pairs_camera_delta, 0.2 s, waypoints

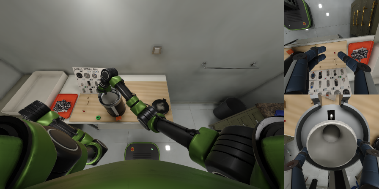R -256 18 744, 1 53 85, 93 -31 18, 122, tips 0 -70 146, 12 69 147, -12 69 147. L -559 168 626, -6 48 87, -98 -21 5, 30, tips 0 24 145, 12 -23 146, -12 -23 147. Base. Head 0 58. Camera 1762, 0 -53 -85

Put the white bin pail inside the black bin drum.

R: position x=+0 y=+4 z=+5 grip=-15 thumb thumb_x=+0 thumb_y=+13 thumb_z=+3 index index_x=+0 index_y=-13 index_z=+3 middle middle_x=+0 middle_y=-12 middle_z=+3 | L: position x=+0 y=+0 z=+0 grip=+1 thumb thumb_x=+0 thumb_y=+0 thumb_z=+0 index index_x=+0 index_y=-1 index_z=+0 middle middle_x=+0 middle_y=-1 middle_z=+0 | base forward=+0 left=+0 turn_left=+0.0
